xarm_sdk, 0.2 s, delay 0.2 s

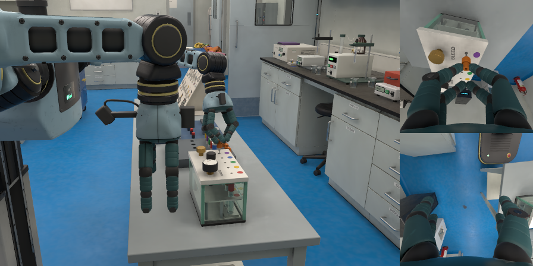R 350 -383 279, 0 0 -100, 0 100 0, 112, tips 19 -66 131, 19 66 131, -19 66 131, -19 -66 131. L 505 82 186, 11 -40 -91, 96 28 -1, 7, tips 18 11 131, 19 -12 131, -19 -7 129, -19 7 129. Base. Camera 375 -918 540, 6 95 -32, 100 -7 0
right.set_servo_cartesian([349.5, -383.2, 278.7, 179.9, -0.1, 180.0])
right.set_gripper_position(850)
right.move_thumb(18.6, -65.8, 131.2)
right.move_index(18.6, 65.7, 131.2)
right.move_middle(-18.6, 65.7, 131.2)
right.move_ring(-18.6, -65.7, 131.2)
left.set_servo_cartesian([505.4, 81.7, 186.2, -179.4, 24.2, 106.7])
left.set_gripper_position(55)
left.move_thumb(18.4, 11.2, 130.9)
left.move_index(18.6, -12.3, 130.7)
left.move_middle(-18.6, -7.4, 129.4)
left.move_ring(-18.6, 7.1, 129.4)
base.move(0.0, 0.0, 0.0)

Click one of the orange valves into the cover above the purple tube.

right.set_servo_cartesian([349.6, -383.5, 278.6, 179.9, 0.0, 180.0])
left.set_servo_cartesian([505.7, 81.5, 167.3, -179.5, 24.2, 106.7])
left.set_gripper_position(0)
left.move_thumb(18.4, 7.7, 128.8)
left.move_index(18.6, -6.1, 128.6)
left.move_middle(-18.6, -6.5, 128.7)
left.move_ring(-18.6, 5.9, 129.0)
